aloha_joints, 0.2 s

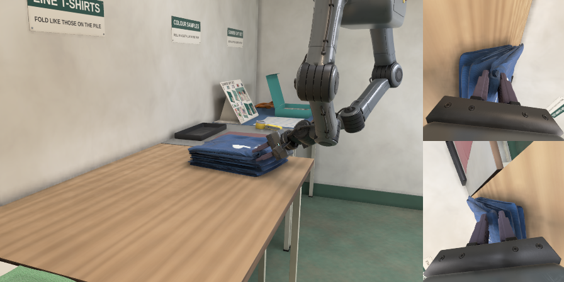R joints -13 20 -69 87 66 -16 -65, 302 -116 79, 87 -6 -50, -49 4 -87, 24. L joints -2 27 -82 88 65 -21 -58, 317 111 78, 87 -6 -49, 49 -3 87, 24. Torso joints 636. Base. Camera -278 1343 423, 53 -82 -21, -84 -54 0
[-0.041, 0.477, -1.436, 1.535, 1.130, -0.373, -1.020, 0.25, -0.222, 0.357, -1.210, 1.518, 1.151, -0.280, -1.130, 0.26, 0.636, 0.000, 0.000, 0.000]

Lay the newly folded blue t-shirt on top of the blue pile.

[-0.052, 0.478, -1.441, 1.539, 1.139, -0.370, -1.024, 0.26, -0.233, 0.357, -1.214, 1.519, 1.159, -0.274, -1.132, 0.26, 0.635, 0.000, 0.000, 0.000]
